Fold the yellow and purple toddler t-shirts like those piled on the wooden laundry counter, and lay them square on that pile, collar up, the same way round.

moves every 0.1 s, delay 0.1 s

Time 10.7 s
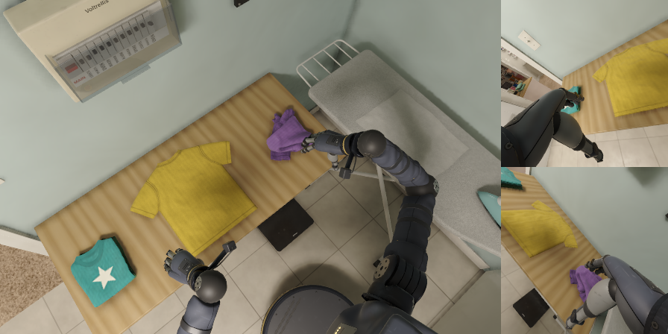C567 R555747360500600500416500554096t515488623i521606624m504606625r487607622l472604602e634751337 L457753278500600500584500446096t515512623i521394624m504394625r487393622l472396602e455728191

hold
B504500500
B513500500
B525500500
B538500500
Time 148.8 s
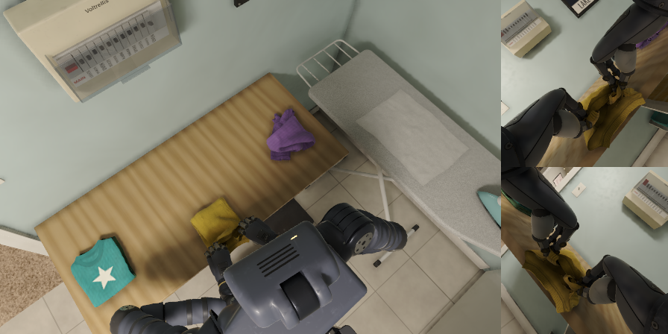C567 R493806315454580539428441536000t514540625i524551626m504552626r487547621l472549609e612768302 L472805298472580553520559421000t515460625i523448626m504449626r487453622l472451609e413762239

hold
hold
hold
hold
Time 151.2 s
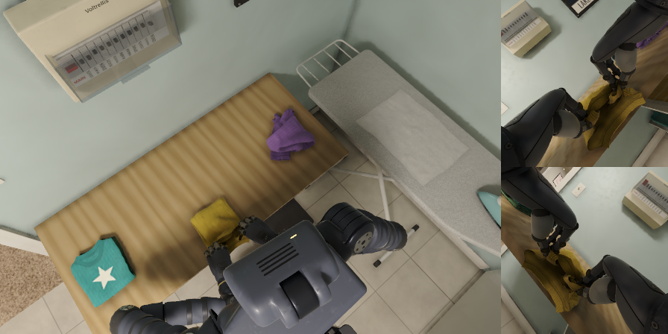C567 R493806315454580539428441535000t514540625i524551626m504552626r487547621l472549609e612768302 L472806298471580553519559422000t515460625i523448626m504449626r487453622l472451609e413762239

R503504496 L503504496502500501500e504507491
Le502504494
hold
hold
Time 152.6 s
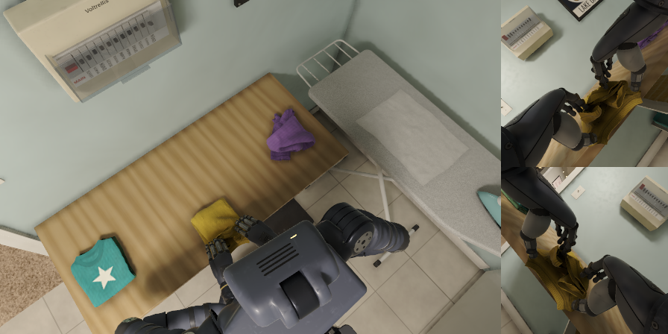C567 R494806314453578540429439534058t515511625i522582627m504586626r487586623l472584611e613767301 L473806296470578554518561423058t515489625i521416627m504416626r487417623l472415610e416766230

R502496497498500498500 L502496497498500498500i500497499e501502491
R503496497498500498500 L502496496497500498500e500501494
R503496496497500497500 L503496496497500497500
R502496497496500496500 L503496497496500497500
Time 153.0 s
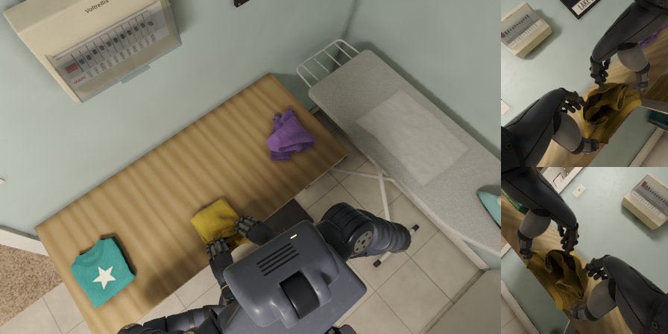C567 R496804312455581538427442536070t515505624i521589626m504590625r488589622l472591609e614767301 L474804295472581552520558421070t515496624i521411626m504411625r488411622l473410609e416767227

R502496498495500496500 L503496498495500496500
R502496499494500496500 L501497498494500496500
R501497499494500496500 L501497499495500496500
R500498499495500496500 L500497499496500496500
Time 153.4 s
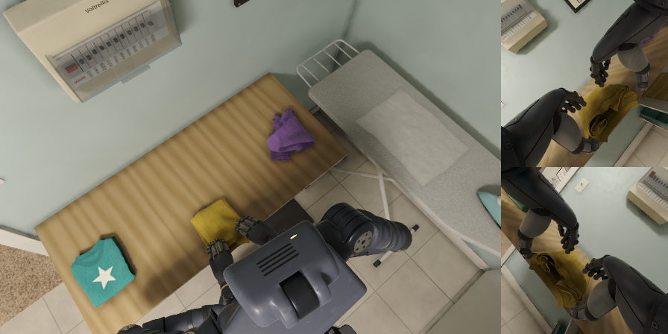C567 R497803311460586532424449540070t515504624i521589626m504590625r488589622l472591609e614766302 L476803294477586546523551417070t515496624i521410626m504411625r488410622l473410609e415766226

R500498499497500497500 L500498499496500497500
hold
R500500499499500500500
hold
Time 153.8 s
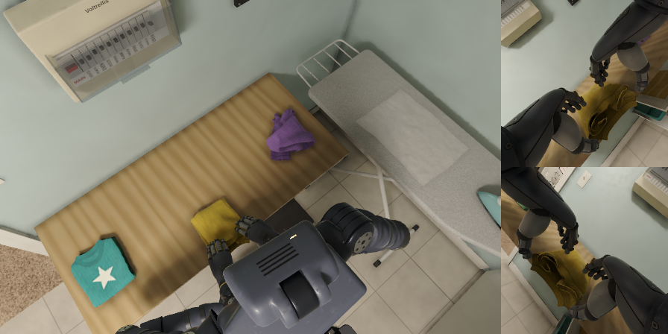C567 R497802310463589528422455543070t515504624i521589626m504590625r488589622l472591609e613767303 L476802293480589541525545414070t515496624i521410626m504411625r488410622l473410609e415765226

hold
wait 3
L499500501
hold
hold
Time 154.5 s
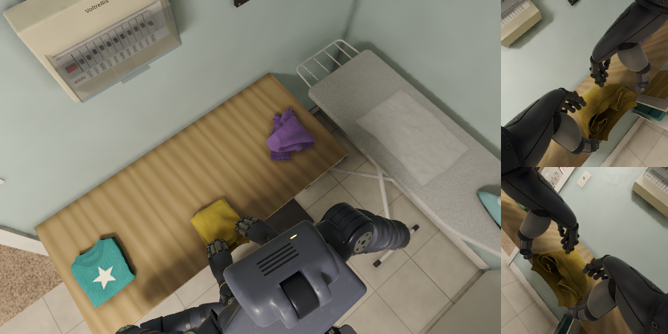C567 R497802310463589527422455543070t515504624i521589626m504590625r488589622l472591609e613767303 L476802293480589542525545415070t515496624i521410626m504411625r488410622l473410609e415765226

hold
R500505500 L500505500
R500510501 L500510500
R500512501 L500513500
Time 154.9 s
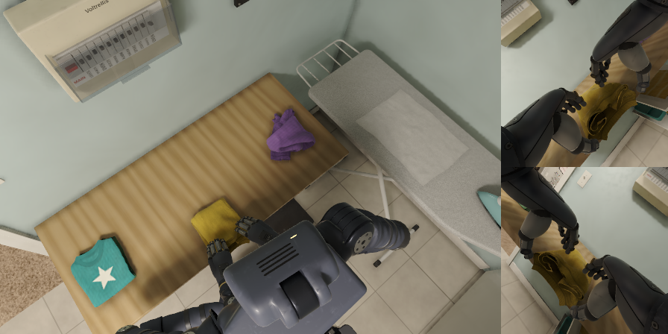C567 R497804310463589527422455543070t515504624i521589626m504590625r488589622l472591609e613767303 L476804293480589541525545415070t515496624i521410626m504411625r488410622l473410609e415765226

R500512500 L500512500e500499501
R500512500 L500512500e500499502
R500512500 L500512500e501501500
R500512500 L500512500e501502499
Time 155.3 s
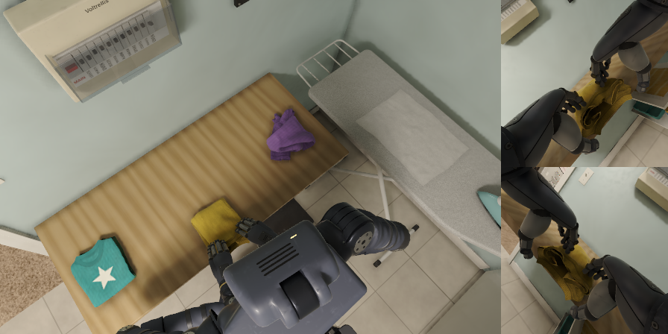C567 R497809310463589527422455543070t515504624i521589626m504590625r488589622l472591609e613767302 L476809294480589542525546415070t515496624i521410626m504411625r488410622l473410609e415765226

R500511500 L500511500
R500511500 L500512500
R500511500 L500511500
R500507500 L500507500
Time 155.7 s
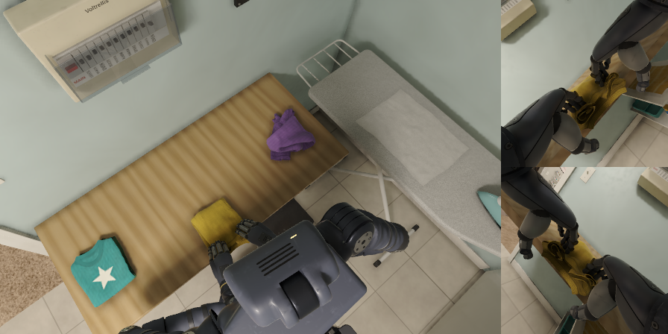C567 R497814310463589527422455543070t515504624i521589625m504590625r488589622l472591609e612767301 L476814294480589542525545415070t515496624i521410625m504411625r488410622l473410609e416766225

hold
Li500501500
Rm501499501
hold
R500502500 L500502500
R500503500i501499500 L500503500
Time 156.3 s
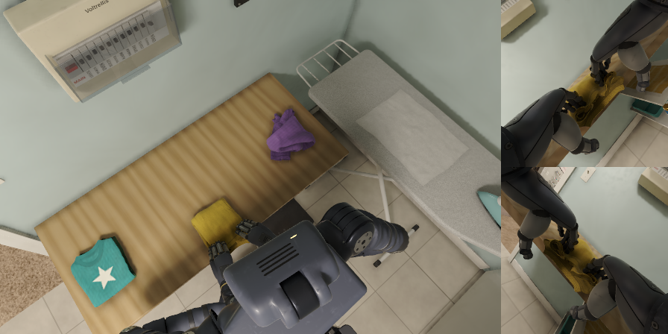C567 R497815310463589527422454543070t515504624i521590625m504590626r488589622l472591609e612768301 L476815294480589542525546415070t515496624i521410625m504410625r488410622l473410609e416767225

R501503498 L502502498
R503502496 L503502496i500502500
R504502495m500498500 L504502495r500500499
R504502494i500498500 L505501494
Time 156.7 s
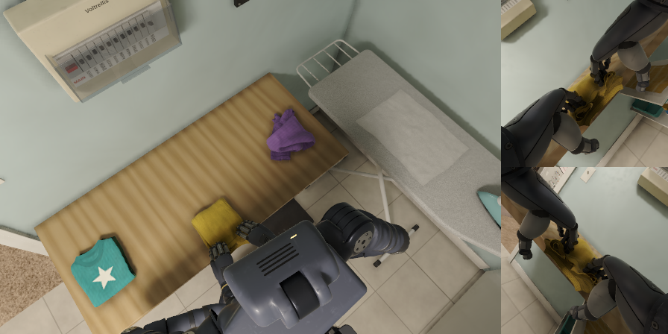C567 R498816310463589527422454543071t515504624i521591625m504591626r488589622l472591609e613767300 L476816293480589542525546415071t515496624i521409625m504409625r488410622l473410609e417767225

R504502494 L505501494m501502500
R505501494i500497500 L504501494i501503500
R505501494m500497499 L504501495m501503500
R504502494 L504501495i500503500e501501502
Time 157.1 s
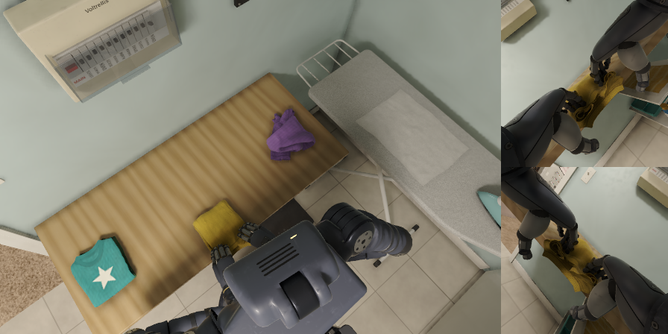C567 R499816307463589528422454543071t515504624i521590625m504590626r488589622l472591609e614766299 L478816290480589542525546415071t515496624i521410625m504409625r488410621l473410609e418768224

R504502494m500497499 L505501494m500503501
R504502495i500497501 L505501495i500503501m500503501
R503501497 L503501497
Rm499498501 Lm500504500
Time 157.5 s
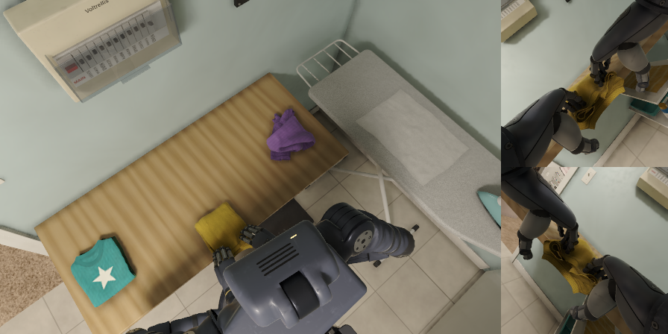C567 R501816305463589528422454543070t515504624i521590625m504589625r488589622l472591609e615765297 L480816289480589542525546415071t515496624i521410625m504410626r488410621l473410609e419769224

Ri500496500 Li500503500
hold
Rm500498500
hold
Rt500505500i500494500m500494500r500496500l500495501 Lt500494501i500505500m500506500r500506501l500504500
R499503501502500501500i500495500m500495500 L500502501502500501500t500494501m500505500l500504500
R498503501505500503500t500505500i500495500m500495500r500496500l500495500 L500502502504500503500t500495500l500502500
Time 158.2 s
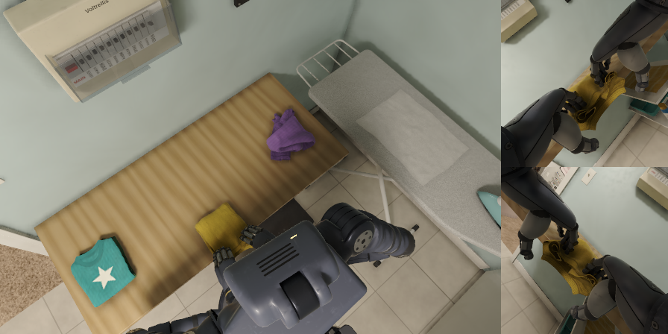C567 R501815305462588528422454543066t515506624i521587625m504587625r488587622l473588609e615765297 L480815289480588543525547415066t515493625i521413625m504412626r488413622l473414610e419769224

R498503501505500504500t500505500i500495500m500495500r500496500l500496500 L500503502504500504500i500505500m500505500r500505500
R498503501505500504500t500505500i500495500m500495500r500495500l500496500 L499503502504500504500t500498500m500505500r500505500l499497498
R498503501505500503500t500504500i500495500m500495500r500495500l500496500 L499502502505500504500t500497500i500505500m500505500r500505500l499497498
R498502501505500503500t500504500i500495500m500495500r500495500l500496500 L499501503505500505500t500496500i500505500m500506500r500505500l499492498
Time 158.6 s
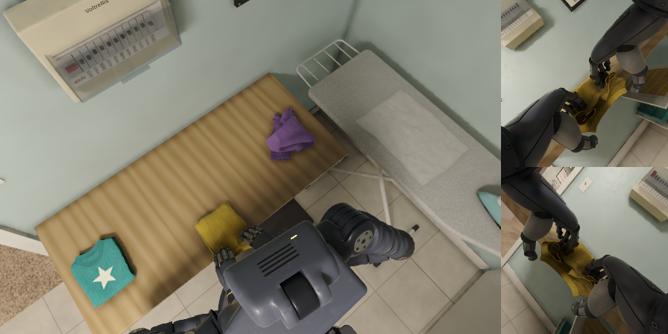C567 R500816306457583535426445538056t515512624i521583625m504583625r488582622l473582610e615766295 L479816290475583549522554419058t515489625i521416625m504416626r488419622l474417611e421770224

R498501502505500504500t500504500i500495500m500495500r500495500l500496500 L499501503505500505500t500496500i500505500m500506500r500505500
R497501502505500504500t500504500i500495500m500495500r500495500l500496500 L499501503505500504500t500496500i500505500m500506500r500506500e504504496
R497501501504500503500t500504500i500495500m500495500r500495500l500496500 L500500502503500503500t500496500i500505500m500506500r500506500
R498499501t500504500i500495500m500495500r500494500l500496500 L499500502502500502500t500496500i500505500m500506500r500506500e503502493
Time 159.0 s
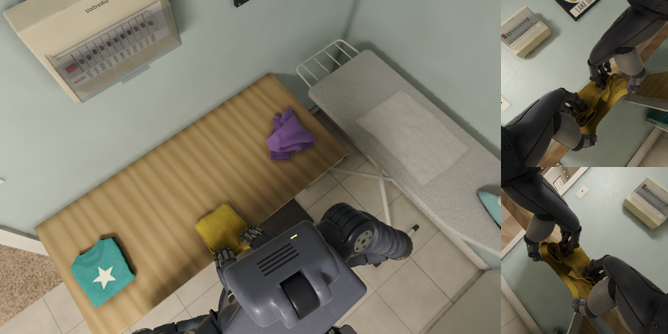C567 R498816307452578541429438534046t515517624i521579625m504578625r488576622l473577609e614767295 L479816291470578555518562423048t515484625i521422625m504422626r488425622l473410609e423772224

R498499501t500504500i500495500m500495500r500494500l500496500 L499499503t500496500i500505500m500506499r500506500
R497498501t500504500i500495500m500495500r500494500l500496500 L499498502t500496500i500505500m500506499r500506500
R497498501t500504500i500495500m500495500r500494500l500496500 L500498502t500496500i500505500m500506500r500506499
R498498501t500504500i500495500m500494500r500494500l500495500 L500498503t500496500i500505500m500505500r500506499
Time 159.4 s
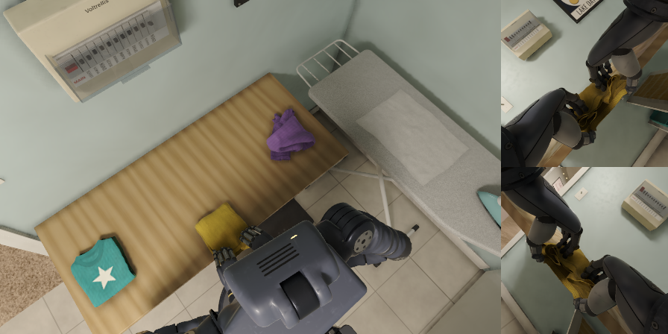C567 R497815307452577542429438534036t515521624i521573625m504572626r488569622l472572609e613767295 L479815292469576556517563424038t515480625i521427626m504428625r488432622l473410609e423772222

R498498501t500504500i500495500m500494500r500494499l500495500 L500498503t500495500i500506500m500506500r500506500
R498498501t500504500i500495500m500494500r500494499l500495500 L500497502t500495500i500506500m500506500
R498497501t500504500i500495500m500494500r500494500l500494500 L500497502t500495500i500506500m500506500r500505500
R498497501t500505500i500495500m500494499l500494500 L499498502t500495500i500506500m500506500r500506500
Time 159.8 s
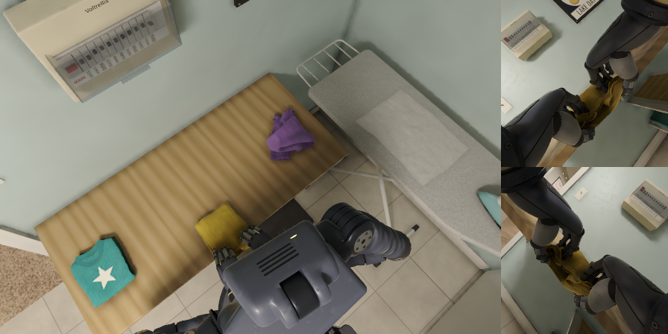C567 R497814308452577542429438534026t515526624i521568625m504566626r488561621l472566609e613767295 L479813293469577556517563424026t515475625i521433626m504434626r488438622l473410609e423772222

R498498501t500505500i500495500m500493499r500495500l500494500 L499498502t500495499i500506499m500507499r500506500
R498498500t500505500i500494500m500494500r500494500l500494500 L500497502t500495499i500507499m500507499r500506500
R498497500t500505500i500494500m500495500l500494500 L500497502t500496500i500506500m500507499r500506499
R498497500t500505500i500494500m500494500r500495500l500494500 L500497502i500505500m500506499r500506499
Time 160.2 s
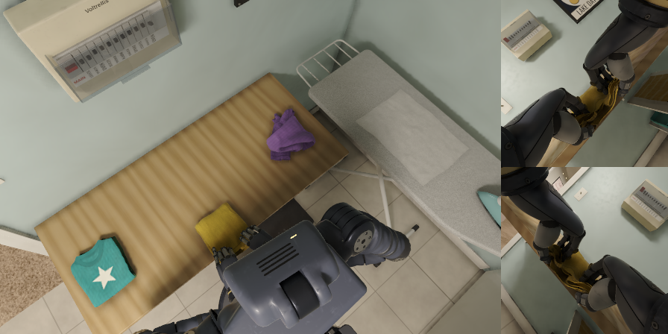C567 R496812308452577542429438534015t516531625i521562626m504560626r488555622l472558610e613768295 L478812294469577556517563424014t515469624i521440625m504441626r488445622l472410609e423772223

R499499501501500500500t499506500i500493500m500493500r500494500l501494500 Lt500497500i500505500m500506500r500506500
Rt499506499i500493499m501493499r500494500l501494500 Lt500495500i500506500m500506500r500505500
R500500500t500507499i500492499m501492499 Lt500495500i500506500m500506500
Rt500503499i500492499m501491498 Lt500494500i500507499m500507499
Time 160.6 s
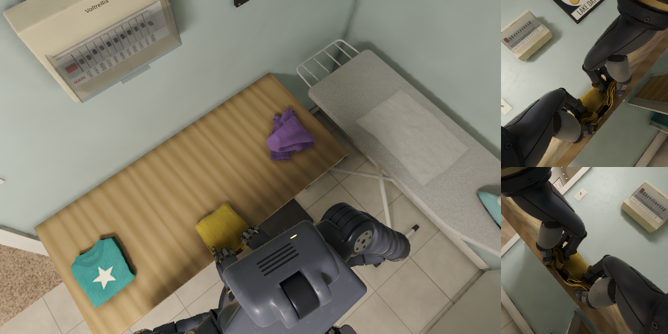C567 R495812308452577542429437533008t515534625i521558627m504555627r488549622l473551610e612768295 L478812294469577556518563424007t515467625i521444626m503446627r488452622l472409609e423772223

Rt500507498i500494498m500496498 Lt500492499i500509498m501507498
Rt501521493i499487495m500492495 Lt500493498i499506498m501505498
Rt503534486i498481492m501489494 Lt501479493i498513496m501509496l500501500
Rt504538482i498478490m501487493 Lt503467486i497518492m501512494
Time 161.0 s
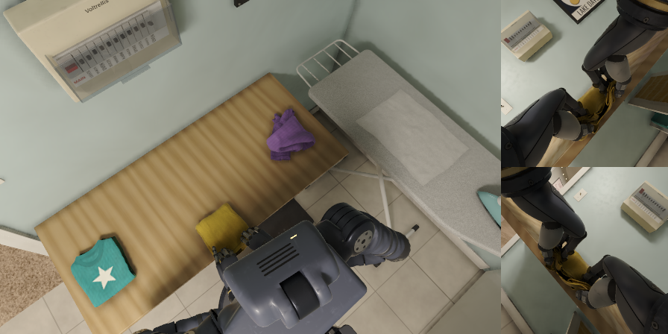C567 R495811308452577542430437533005t515535625i521556627m503554627r488547622l473549610e612768295 L478811295469576556517563424005t515467626i522447626m504447627r488453622l472410609e423772223

Lt504462482i498522490m501514493l500502501
Ll500503501
hold
Li497522490l500501500
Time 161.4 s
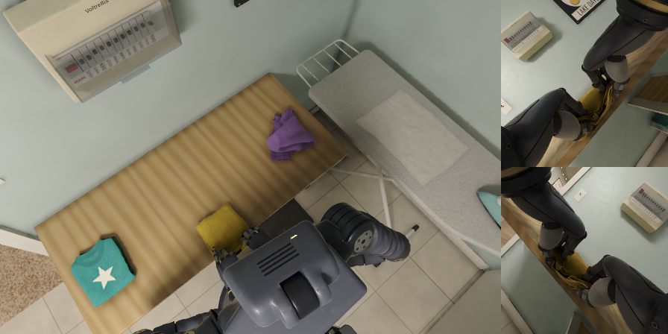C567 R495811308451576542430437533002t516537625i522556627m502554627r488547622l473549610e612768295 L479811295469576556517563424002t514464625i521448626m501448627r488453622l472413610e423772223

hold
Lm504514493
Lt505463482l500501500
hold
hold
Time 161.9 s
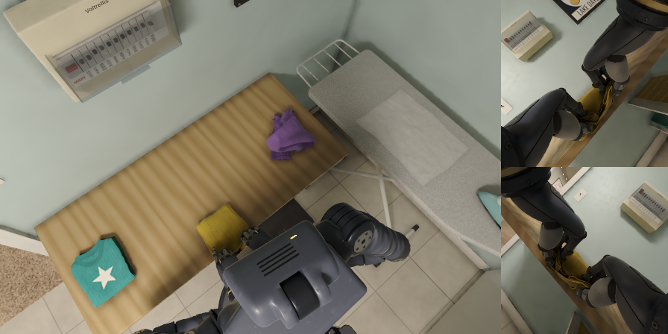C567 R495811308451576542430437533002t516538625i522556627m502554627r488547622l473549610e612768295 L478811294469576556517563424001t515464625i522448626m504448627r488453622l472414610e423772223

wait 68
L500503499t504468485i497517492m500510494r499496501
L500503498t501492496i499492501m499491499r499485503l500497500
L500504497t500521500i500470502m500468501r498469502l500496499
L499504497t500533500i500466499m501467500r500464499l501498500
L499502498t500535500i498469497m501476498r499472498l501499500
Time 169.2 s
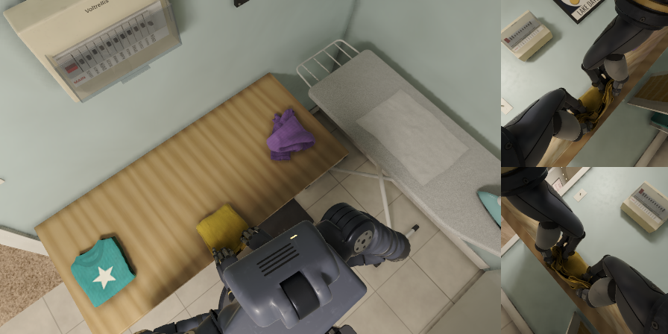C567 R495811308451576542430437533002t516538625i522556627m502554627r488547622l473549610e612768295 L479812294469577556517563424012t515464624i522438628m503437627r486438624l472411609e423772222

L500501498t500518499i498485497m500488497r500487498
L500502497t500505499i499495499m500495498r501495499l500498499
L500503497501500501500i500501500m500498499
L500503497503500503500
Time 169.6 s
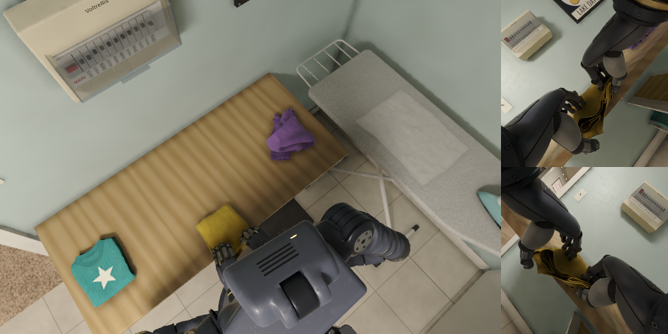C567 R495811308451576542430437533002t516538625i522556627m502554627r488547622l473549610e612768295 L478813293469577556517563424071t515496624i521409625m504411625r486411622l473411609e423772222

L500503497504500503500
L500503497504500503500
L500503498505500504500
L500503498505500504500
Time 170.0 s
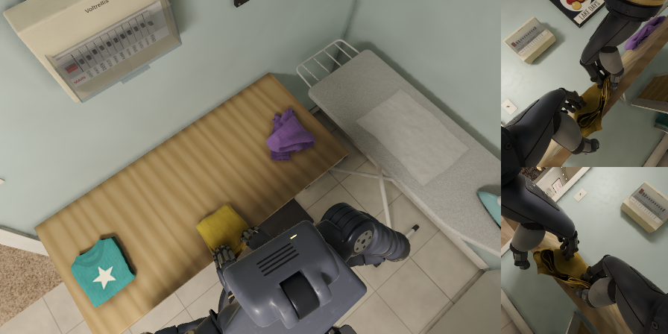C567 R495811308451576542430437533002t516537625i522556627m502554627r488547622l473549610e612768295 L478814291466572560515567427070t515496624i521411625m504411625r487410622l473412609e424773221

L500504498504500503500
L499504498504500503500e505503492
L499504498504500503500e506503490
L499504497504500504500e505503494
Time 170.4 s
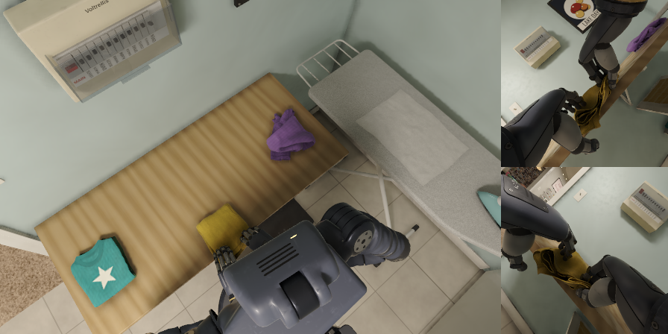C567 R495811308451576542430437533002t516537625i522556627m502554627r488547622l473549610e612768295 L478816291462566565511573432070t515496624i521411625m504411625r487410622l473412609e426774220

L499504498504500504500
L499504498504500503500
L499504498504500503500
L499504498505500503500
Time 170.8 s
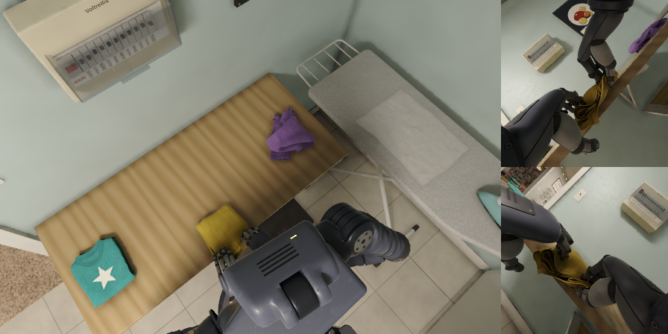C567 R495811308451576542430437533002t516537625i522556627m502554627r488547622l473549610e612768295 L477817290459560569507577437070t515496624i521411625m504411625r487410622l473412609e428775218

L499504499505500504500
L499504499504500504500
L499504499503500503500e505503496
L500503499502500502500
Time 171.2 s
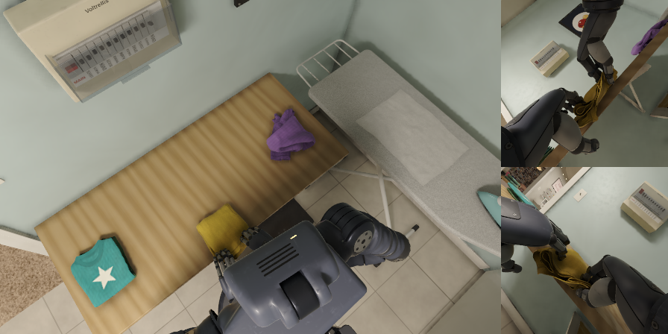C567 R495811308451576542430437533002t516537625i522556627m502554627r488547622l473549610e612768295 L477818289456553573503582442070t515496624i521411625m504411625r487410622l473412609e430777218

hold
hold
hold
L499499503t500508500i500493500m500492500r500492500l500493498
L499498506t500509500i500491500m500491500r500491500
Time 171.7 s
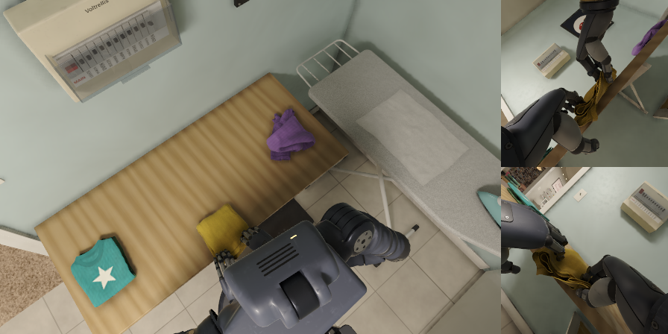C567 R495811308451576542430437533002t516537625i522556627m502554627r488547622l473549610e612768295 L477819289455550574501583444070t515496624i521411625m504411625r487410622l473412609e431777217

L499497509l500493498
L498497510m500497500l499493497
L498496511
L498496511
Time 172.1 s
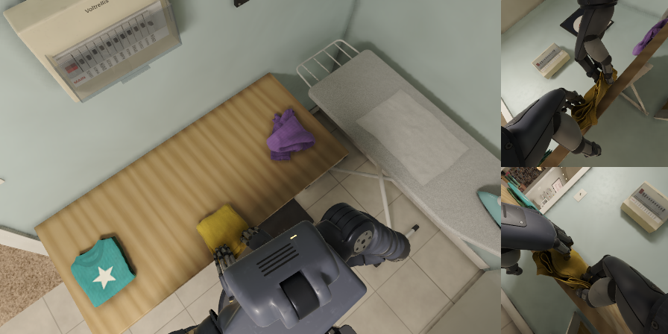C567 R495811308451576542430437533002t516537625i522556627m502554627r488547622l473549610e612768295 L476818292455550574501583444088t515505624i521402625m504402625r487402622l473405607e430777219

L498496510
L497497509
hold
hold
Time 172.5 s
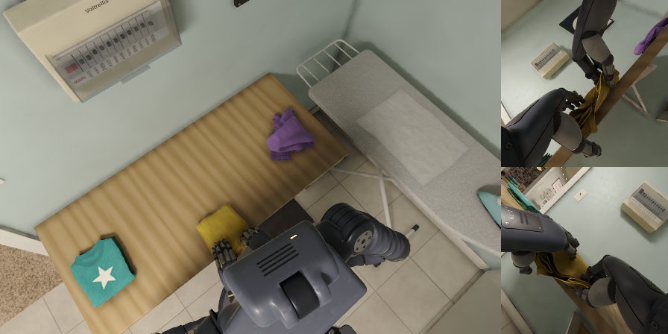C567 R495811308451576542430437533002t516537625i522556627m502554627r488547622l473549610e612768295 L475816297455550573501583444088t515505624i521402625m504402625r487402622l472402605e430777220

L501500500
hold
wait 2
L500498499t500494500i500506500m500505500r500504500l500501500
L500496499
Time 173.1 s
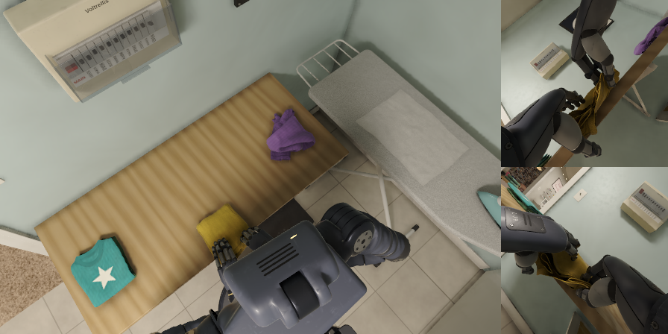C567 R495811308451576542430437533002t516537625i522556627m502554627r488547622l473549610e612768295 L475816297455551574501583444088t515505624i521402625m504402625r487402622l472402605e430777221

L500495499t500494500i500505500m500505500r500504500l500499500
L500495499t500494500i500505500m500505500r500504500l500506503
L500496498t500494500i500506500m500505500r500504500l500514504
L501496498t500494500m500505500r500504500l500502501
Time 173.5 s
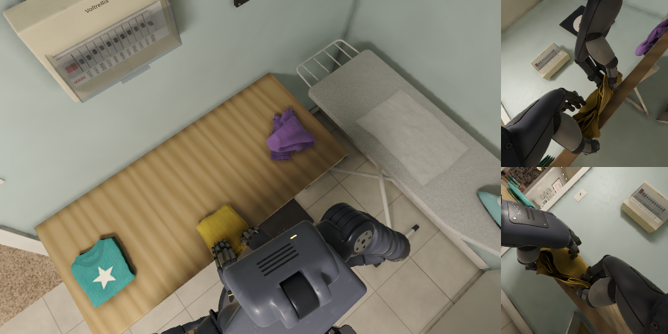C567 R495811308451576542430437533002t516537625i522556627m502554627r488547622l473549610e612768295 L475814297455551573501583444072t515496624i521410625m504409625r487407622l472405607e429776220

L501496499t500495500i500505500m500505500r500505500l500503501
L501497499t500495500i500506500m500505500r500505500l500506500
L500498499t500495500m500505500r500505500l501508501
L500498498t500495500i500505500m500505500r500505500l500505500
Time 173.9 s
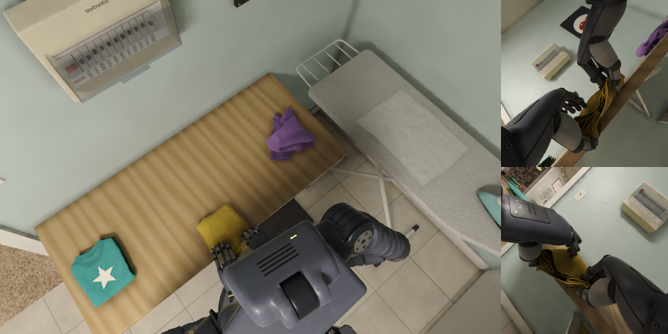C567 R495811308451576542430437533002t516537625i522556627m502554627r488547622l473549610e612768295 L475813296455551573501583444059t515490624i521417625m504415625r487413622l472415609e429776219

L501498498t500496500i500505500m500505500r500505500l500504500
L501498499t500496500i500505500m500505500r500505500l500505500
L501499499t500496500i500505500m500505500r500505500l500505500
Lt500496500i500505500m500505500r500505500l500505500
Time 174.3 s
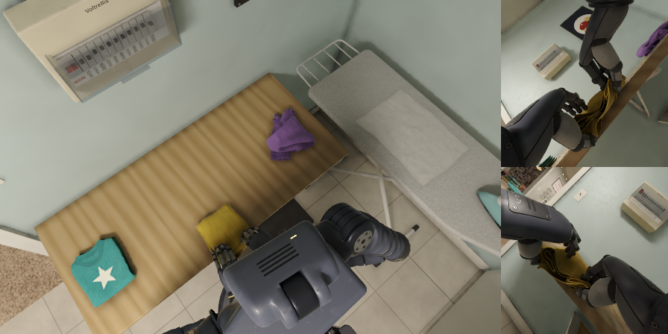C567 R495811308451576542430437533002t516537625i522556627m502554627r488547622l473549610e612768295 L476812295455551573501583444048t515485624i521423625m504421625r487419622l472421609e428776219

L500500498t500496500i500505500m500505500r500505500l500505500
L500500498t500496500i500505500m500505500r500505500l500505500
Lt500496500i500505500m500505500r500505500l500505500
L501500499t500496500i500505500m500505500r500506500l500505500
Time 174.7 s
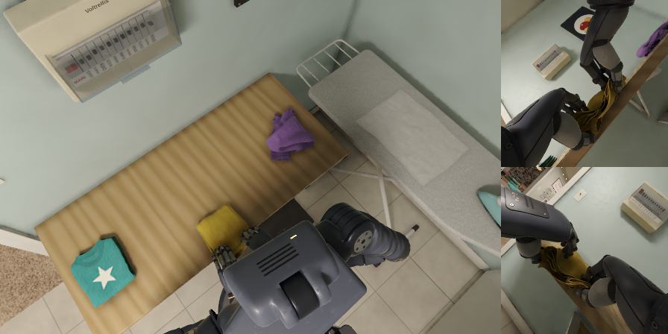C567 R495811308451576542430437533002t516537625i522556627m502554627r488547622l473549610e612768295 L476812294455551574501583444037t515480624i521429625m504427625r487425622l472427609e428776218

L501500498t500496500i500505500m500505500r500506500l500505500
Lt500496500i500505500m500505500r500506500l500505500
L500501499t500496500i500505500m500505500r500506500l500505500
L500501499t500496500i500505500m500505500r500506500l500505500
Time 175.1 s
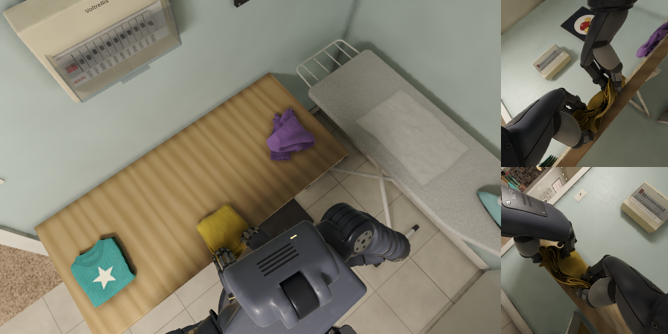C567 R495811308451576542430437533002t516537625i522556627m502554627r488547622l473549610e612768295 L476812294455551574501583444027t515476624i521435625m504434625r487433622l472433609e428776218

L501501499t500496500i500505500m500505500r500506500l501506500
L501501498t500495500i500505500m500505500r500506500l501506500
Lt500495500i500505500m500505500r500506500l500506500
L500500499t500495500i500506500m500505500r500506500l500505500
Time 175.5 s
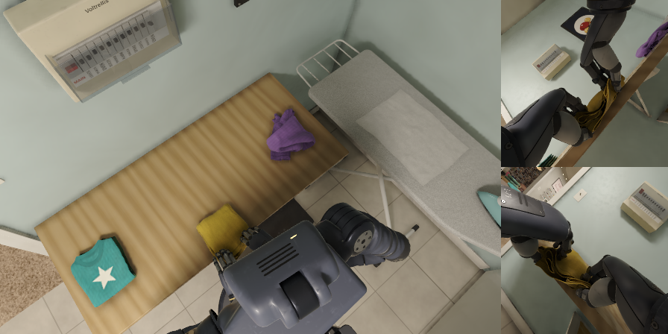C567 R495811308451576542430437533002t516537625i522556627m502554627r488547622l473549610e612768295 L476812293455551574501583444016t515471624i521441626m504440625r487440622l473440609e429776218

Lt500495500i500506500m500505500r500506500l500505500
Lt500495500i500507500m500505500r500506500l500506500
Lt500494500i500508499m500505500r500506500l500506500
Lt500493500i500509498m500506500r500506499l500505500
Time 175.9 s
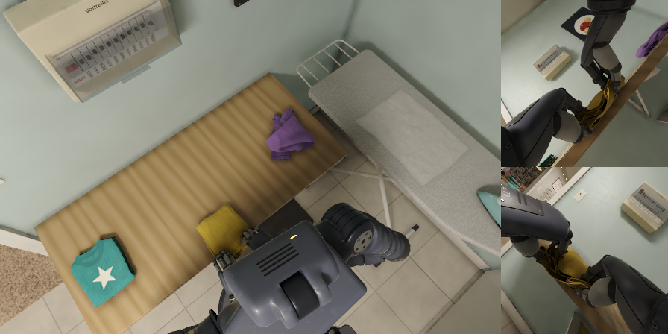C567 R495811308451576542430437533002t516537625i522556627m502554627r488547622l473549610e612768295 L476812293455550574501583444007t515467625i521445627m504445626r487448622l472447610e429776218

Lt500492499i500506498m500506499
Lt500496499m500507499
Lt501482494i498512496m500506497
Lt503470488i497519492m501509495
Lt504461481i497525489m501511493
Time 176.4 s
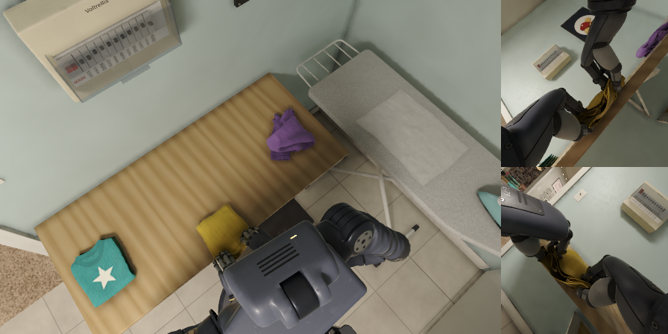C567 R495811308451576542430437533002t516537625i522556627m502554627r488547622l473549610e612768295 L476812293455550574501583444004t515466626i522446627m504448627r487453621l472451609e429776218

hold
Li493520490
Li496522490
L499501500
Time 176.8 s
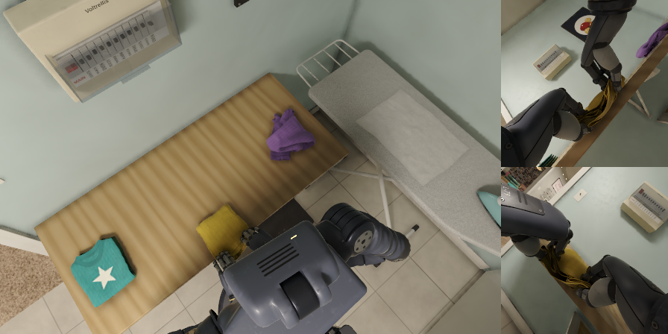C567 R495811308451576542430437533002t516537625i522556627m502554627r488547622l473549610e612768295 L477812293455550574501583444002t515465625i522448626m502448626r487453621l472451609e429776218

hold
Lt505462482
R499496501 L499494501498500498500
R498484503 L497482502495500496500e489493500
R495476507499500499500 L496476505492500494500e485490500
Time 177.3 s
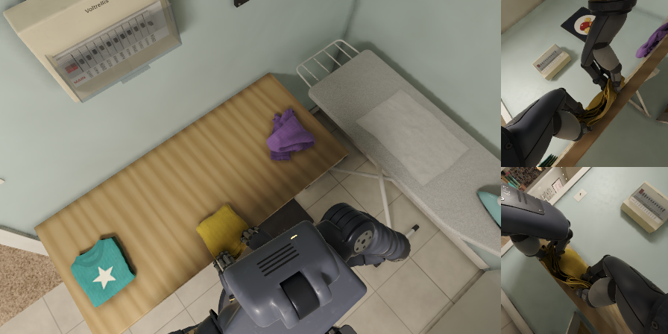C567 R495810308451577542430437533002t516538624i522556627m502554627r488547622l473549610e613768294 L477811293456552573502582443002t515465625i522448626m502448626r487453621l472451609e428776217

R492474511 L495478506491500493500e486490499
R489476514499500500500 L493482508491500493500
R488478516499500500500e491507512 L493485509491500493500
R486479517498500498500e488509516 L491486511491500493500
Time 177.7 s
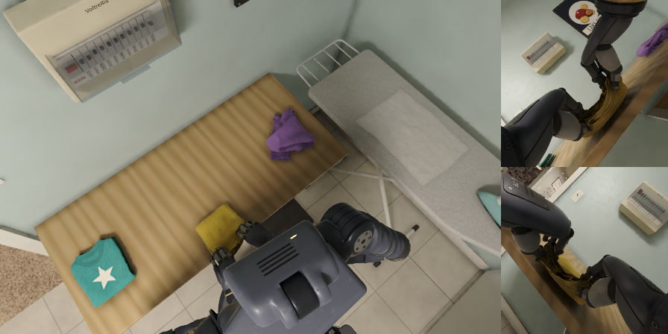C567 R492800312452578541429438534002t516538624i522556627m502554627r488547622l473549610e612768295 L475803295461565566510574433002t515465625i522448626m502448626r487453621l472451609e422771217

R486480518496500497500e484510519 L491486512491500492500
R485481519495500496500e481511523 L489484514492500493500
R485482520495500496500e478512526 L486481517492500494500
R484483520495500496500e475511527 L484479519492500494500
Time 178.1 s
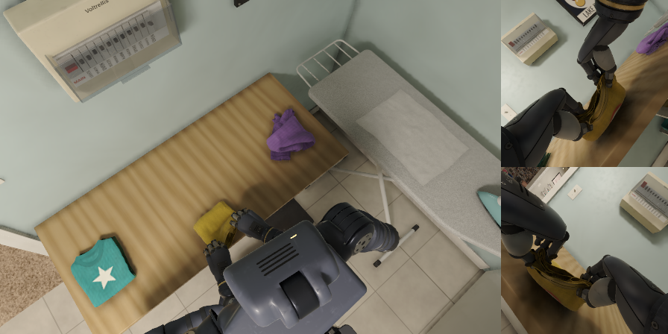C567 R486792320455581537427443537002t516538624i522556627m502554627r488547622l473549610e606773304 L471797300469577556517563424002t515465625i522448626m502448626r487453621l472451609e417767219

R484483520495500496500 L483480521493500494500
R484483520494500495500 L482480522494500495500
R484484520493500495500 L482480522495500496500e485483516
R484484520493500494500 L481481523494500495500
